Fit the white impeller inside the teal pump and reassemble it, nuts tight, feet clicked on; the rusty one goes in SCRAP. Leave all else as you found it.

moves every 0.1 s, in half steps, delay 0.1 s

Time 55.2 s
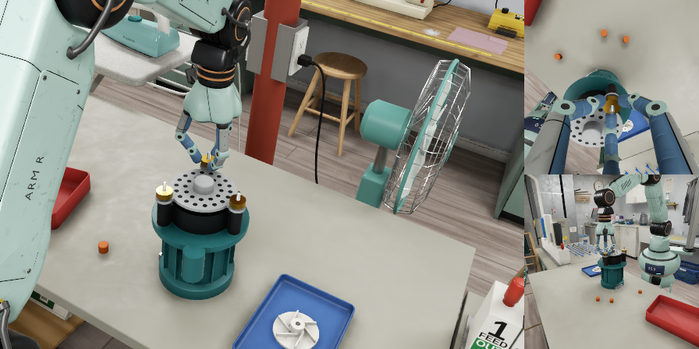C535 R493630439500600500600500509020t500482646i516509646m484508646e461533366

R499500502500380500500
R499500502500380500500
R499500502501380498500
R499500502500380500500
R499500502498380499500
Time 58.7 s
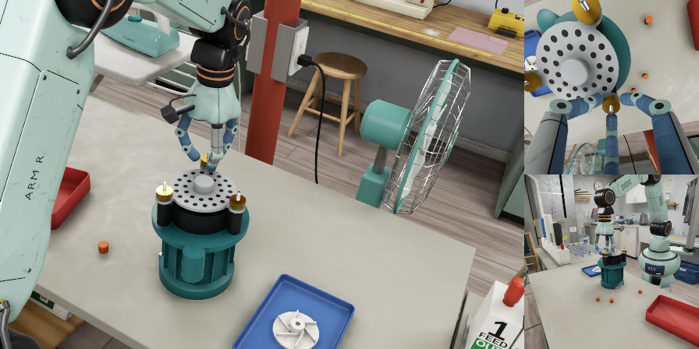C535 R493630440500600500483500599030t500477646i520511646m480512646e460533366

R500502500500618500500t500499500i500501500
R500500500502618501500
R500500500502618501500
R501500498500620500500
R500500500499620502500
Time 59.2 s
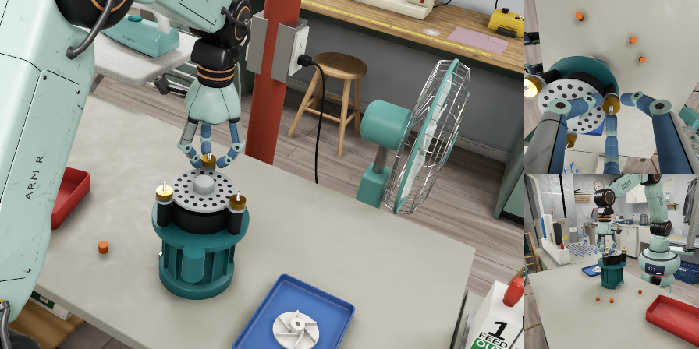C535 R493630440500600500573500568031t500476646i520512646m480512646e460533366

R500500500502618501500
R500500500502618501500
R500500500502618501500
R500500500499618502500
R500500500499618502500
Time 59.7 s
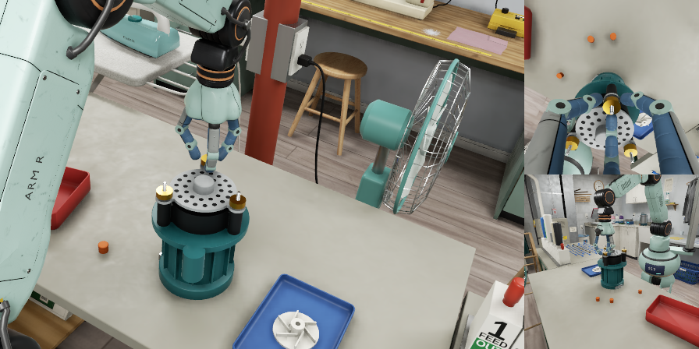C535 R493630440500600500593500464031t500476646i520512646m480512646e460533366

R500500500500618500500
R500500500500620500500
R500500500500620500500
R500500500500610500500
R500500500500570500500
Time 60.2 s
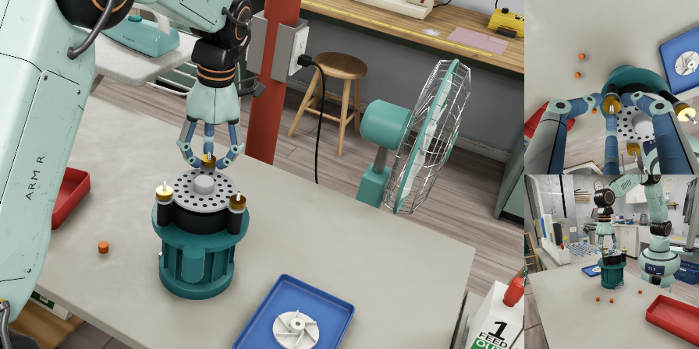C535 R493630440500600500500500400031t500476646i520512646m480512646e461533366

R500500500500526500500
hold
hold
R500500500500496500500t500504500i496497500m504498500
R500500500500494500500
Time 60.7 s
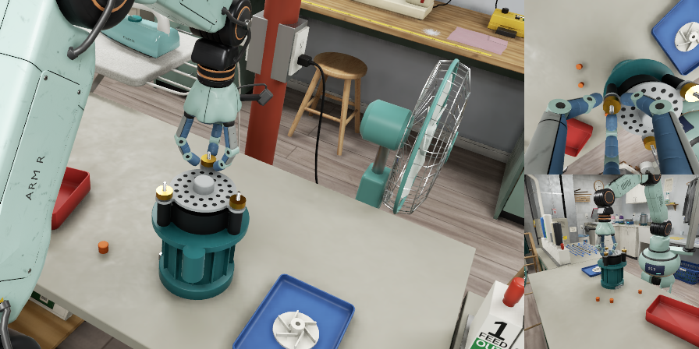C535 R493630440500600500479500402030t500477646i520512646m480512646e461533366

R500500500500492500500m504498500
R500500500500482500500t500504500i496498500m504498500
R500500500500442500500t500501500i498499499m502499499
R500500500500402500500t500504499i494496497m506497497
R500500500500384500500t500507496i489492494m511495494
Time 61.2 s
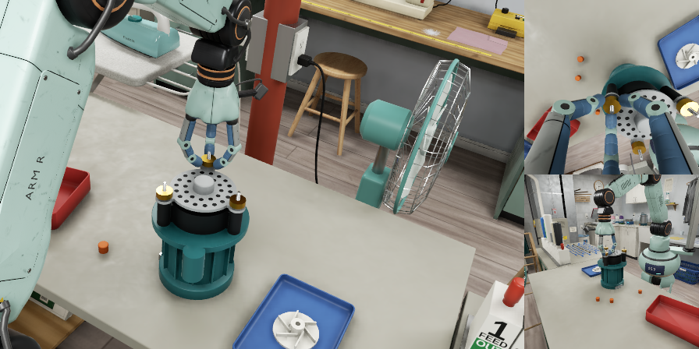C535 R493630440500600500501500400023t500480647i517510647m483509647e461533366

R500500500501380498500t500508496i488491494m513495494
R500500500501380498500
R500498500500380500500
R500498500500380500500m513497495
R499498502500380500500i489491494
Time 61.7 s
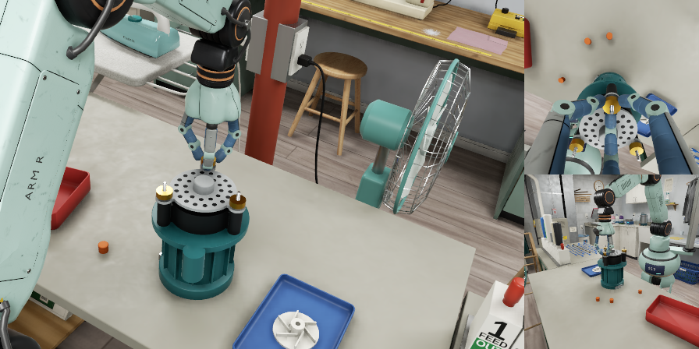C535 R493630439500600500594500466020t500482646i516510646m484508646e460533366

R499498502498380499500
R499498502499380497500
R499498502500380500500
R500498500500380500500
R499500502500380500500
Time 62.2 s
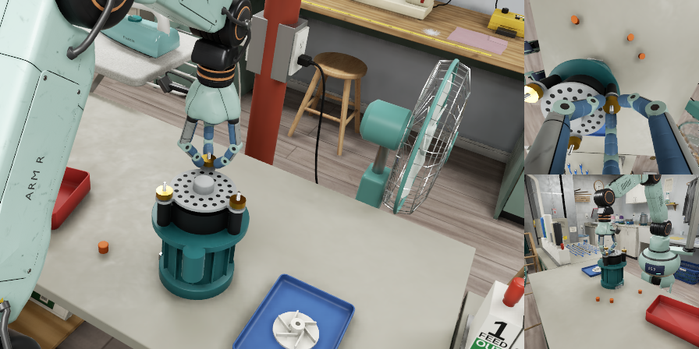C535 R493630439500600500579500561020t500482646i516509646m484508646e461533366

R499498502500380500500
R497498501500380500500
R498500499499380497500
R498498499499380497500m513498494
R498498499500380500500
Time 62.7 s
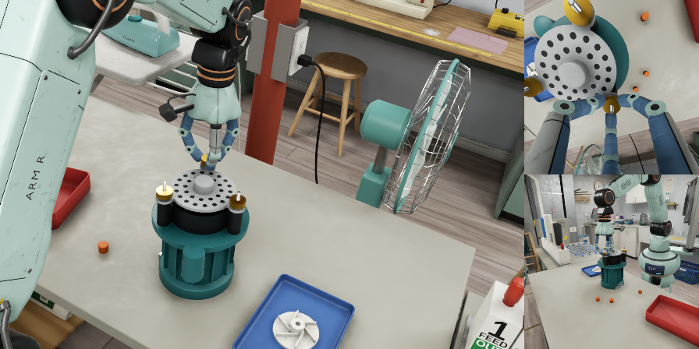C535 R493630440500600500480500598020t500481646i516509646m484508646e461533366

R500498500500380500500
R498498499499382497500
R498498499499380497500
R500498500500380500500
R501498498500382500500
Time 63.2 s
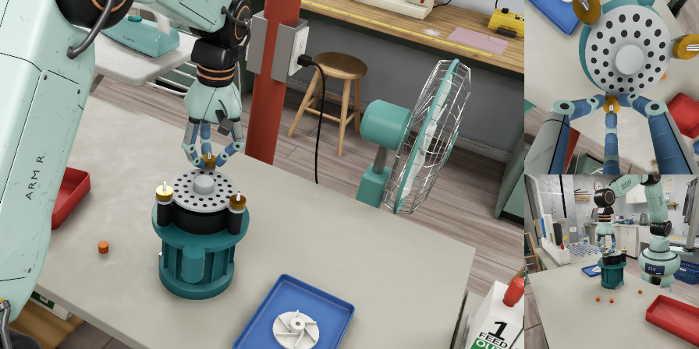C535 R493630440500600500401500513020t500481646i516509647m485508646e460533366

R501498498501380498500
R500498500499378497500
R500498500498388499500
R500498500500430500500
hold
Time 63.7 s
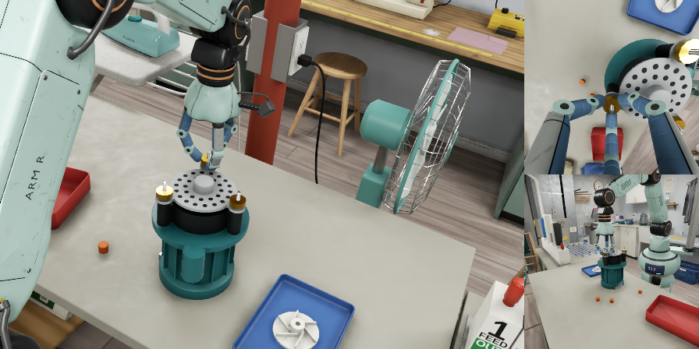C535 R493630440500600499439499421020t500481646i516509647m485509646e461533366

hold
R500498500500500500500
R500498500500502500500t500505498i491494495m509498496
R500498500500514500500t500502500i497498499m503499499
R501498498500532500500t500499500i501500500m499501500
R503500499500566500500t500497500i502502500m497501500
